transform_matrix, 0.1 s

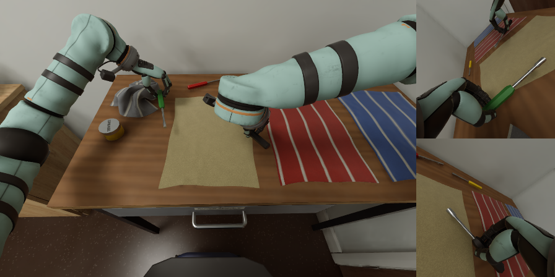R 486 -119 175, 0 0 -100, 64 -77 0, 11, tips 13 28 104, 17 52 105, 3 52 105. L 635 154 183, 1 0 -100, -29 96 -1, 12, tips 13 -28 104, 17 -52 105, 4 -53 104. Base. Head 0 39. Camera 213 0 523, 59 0 -81, 0 -100 0
right matrix: 0.767 0.641 0.001 0.486 0.641 -0.767 -0.001 -0.119 0.000 0.001 -1.000 0.175; gripper: 0.011; thumb: 0.013 0.028 0.104; index: 0.017 0.052 0.105; middle: 0.003 0.052 0.105
left matrix: -0.958 -0.286 0.006 0.635 -0.286 0.958 -0.004 0.154 -0.005 -0.005 -1.000 0.183; gripper: 0.012; thumb: 0.013 -0.028 0.104; index: 0.017 -0.052 0.105; middle: 0.004 -0.053 0.104
base: 0.000 0.000 0.000
head: -0.002 0.680

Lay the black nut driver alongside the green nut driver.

right matrix: 0.661 0.751 0.008 0.498 0.751 -0.661 0.003 -0.110 0.007 0.004 -1.000 0.176; gripper: 0.000; thumb: 0.015 0.047 0.096; index: 0.017 0.039 0.100; middle: 0.003 0.046 0.102
left matrix: -0.944 -0.331 0.005 0.632 -0.331 0.944 -0.004 0.154 -0.004 -0.005 -1.000 0.185; gripper: 0.000; thumb: 0.015 -0.045 0.097; index: 0.017 -0.040 0.101; middle: 0.004 -0.048 0.102
